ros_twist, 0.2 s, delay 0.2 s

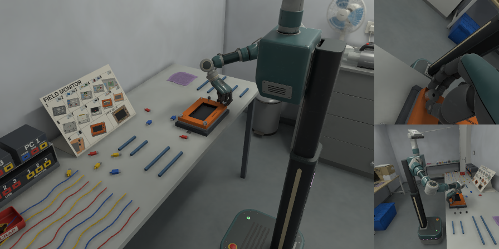R 382 -255 870, 0 0 -100, -100 4 0, 14, tips 15 32 124, 24 61 125, 6 60 125, -10 40 64, -21 39 58. Base. Camera -195 1072 1715, 43 -70 -57, -86 -51 -2

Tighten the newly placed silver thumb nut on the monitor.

twist: {linear: {x: -0.005, y: -0.004, z: -0.006}, angular: {x: 0.00, y: 0.02, z: -2.03}}
gripper: {position: 0.000}
thumb: {thumb_x: 0.000, thumb_y: 0.000, thumb_z: 0.000}
index: {index_x: 0.000, index_y: 0.000, index_z: 0.000}
middle: {middle_x: 0.000, middle_y: 0.000, middle_z: 0.000}
ring: {ring_x: 0.000, ring_y: 0.000, ring_z: -0.007}
little: {little_x: -0.002, little_y: -0.002, little_z: -0.006}
cmd_vel: {linear: {x: 0.000, y: 0.000}, angular: {z: 0.00}}
